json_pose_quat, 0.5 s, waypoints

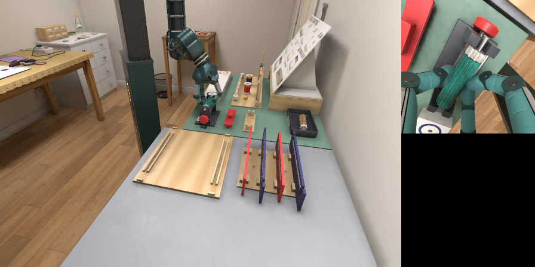R 79 -319 68, -2 -3 -100, -80 60 0, 11, tips 0 -29 152, 5 3 143, -5 3 142. Base. Camera -255 -1058 454, 33 77 -55, 92 -39 0
{"arm": {"position": [0.079, -0.319, 0.068], "rotation": [0.017, 0.450, -0.893, 0.007], "gripper": 0.011, "thumb": [0.000, -0.029, 0.152], "index": [0.005, 0.003, 0.143], "middle": [-0.005, 0.003, 0.142]}, "base": [0.000, 0.000, 0.000]}

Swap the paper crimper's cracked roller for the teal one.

{"arm": {"position": [0.080, -0.318, 0.059], "rotation": [0.016, 0.450, -0.893, 0.007], "gripper": 0.034, "thumb": [0.000, -0.032, 0.152], "index": [0.027, 0.016, 0.152], "middle": [-0.027, 0.016, 0.152]}}
